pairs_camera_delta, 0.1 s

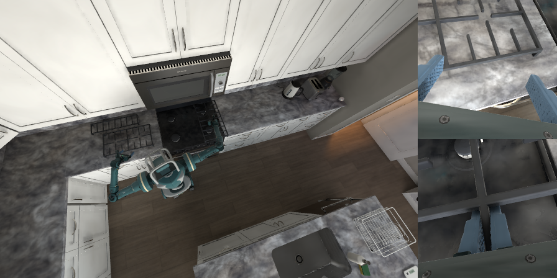R 17 -229 1867, -25 -33 91, 96 -24 17, 9. L -831 134 1554, 7 -44 90, 99 16 0, 104. Base. Camera 1722, 6 -39 -92

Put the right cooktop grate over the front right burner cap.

R: position x=-1 y=-8 z=-16 rotation rx=+2.5 ry=-0.1 rz=+0.4 grip=-9 | L: position x=-1 y=+3 z=-2 rotation rx=+0.2 ry=+0.1 rz=+0.0 | base forward=+2 left=+9 turn_left=+0.0
